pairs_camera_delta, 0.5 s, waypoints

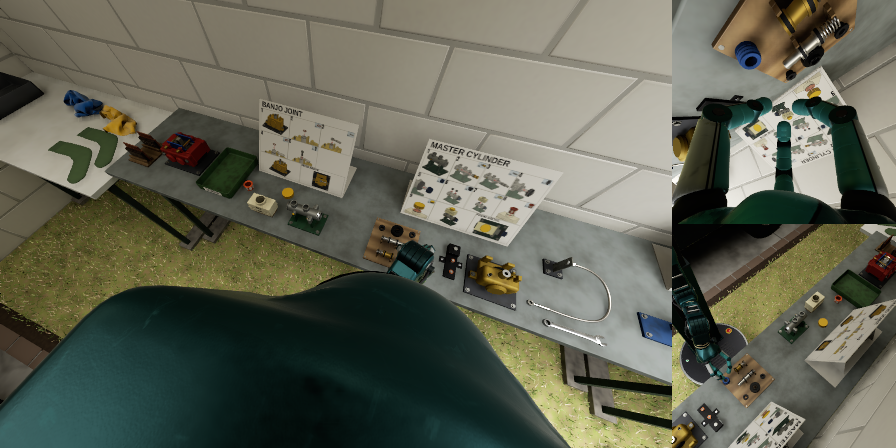R 259 90 733, 33 -24 91, -7 -97 -23, 27, tips 0 -25 152, 17 10 151, -17 10 152. Base. Camera 801, 0 -49 -87

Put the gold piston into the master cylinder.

position x=-32 y=+9 z=+2 rotation rx=-16.8 ry=-3.6 rz=-31.6 grip=+6 thumb thumb_x=+0 thumb_y=+0 thumb_z=+1 index index_x=+4 index_y=+2 index_z=+2 middle middle_x=-4 middle_y=+2 middle_z=+1
